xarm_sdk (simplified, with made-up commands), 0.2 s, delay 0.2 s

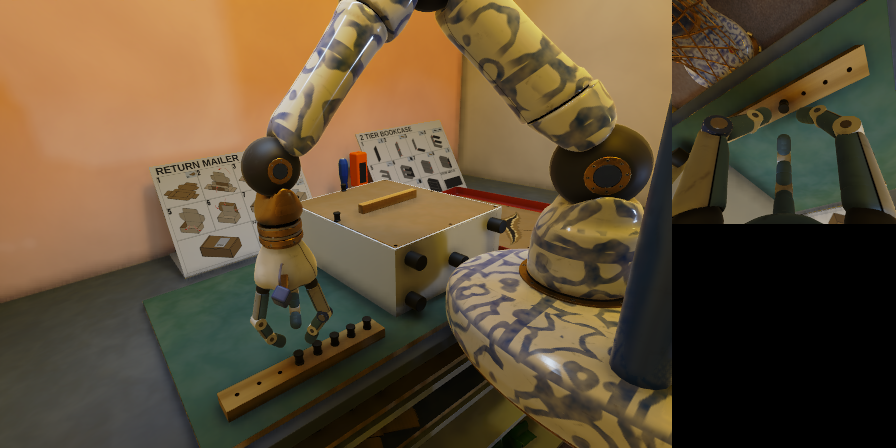R 297 358 89, 0 -1 -100, 88 47 0, 33, tips 0 -25 147, 22 12 147, -21 12 146. Base. Camera -130 567 434, 76 -54 -35, -60 -80 -7
arm.set_servo_cartesian([297.2, 358.0, 89.4, -179.7, 0.6, 118.1])
arm.set_gripper_position(199)
arm.move_thumb(0.0, -24.9, 146.5)
arm.move_index(21.5, 12.4, 146.5)
arm.move_middle(-21.0, 12.1, 146.2)
base.move(0.0, 0.0, 0.0)

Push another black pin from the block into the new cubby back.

arm.set_servo_cartesian([295.4, 358.9, 68.6, -179.9, 0.3, 118.1])
arm.set_gripper_position(200)
arm.move_index(21.4, 12.3, 146.6)
arm.move_middle(-21.6, 12.4, 146.1)
base.move(0.1, -0.1, 0.0)
